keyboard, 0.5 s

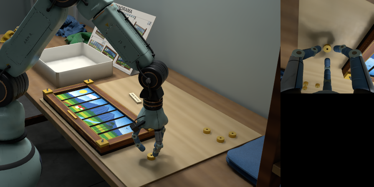R 49 713 1096, 1 100 0, -38 0 93, 39, tips 0 -27 147, 24 14 147, -24 14 147. Base. Camera 1561, 1 43 90, 100 -2 0

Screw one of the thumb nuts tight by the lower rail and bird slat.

> d1 f25
